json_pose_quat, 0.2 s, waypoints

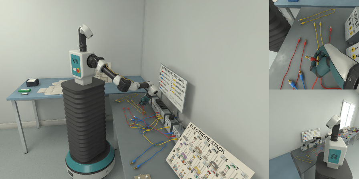R 243 -493 80, -63 15 -76, 63 68 -38, 2, tips 18 35 106, 19 57 107, 7 45 62, -10 43 56, -22 42 51. Base. Camera -969 -1389 846, 73 58 -37, 63 -77 4
{"arm": {"position": [0.243, -0.493, 0.080], "rotation": [0.336, -0.397, -0.851, 0.068], "gripper": 0.002, "thumb": [0.018, 0.035, 0.106], "index": [0.019, 0.057, 0.107], "middle": [0.007, 0.045, 0.062], "ring": [-0.010, 0.043, 0.056], "little": [-0.022, 0.042, 0.051]}, "base": [0.000, 0.000, 0.000]}

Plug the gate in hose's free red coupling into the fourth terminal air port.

{"arm": {"position": [0.256, -0.507, 0.076], "rotation": [0.336, -0.536, -0.762, 0.139], "gripper": 0.000, "thumb": [0.020, 0.051, 0.097], "index": [0.022, 0.042, 0.098]}}
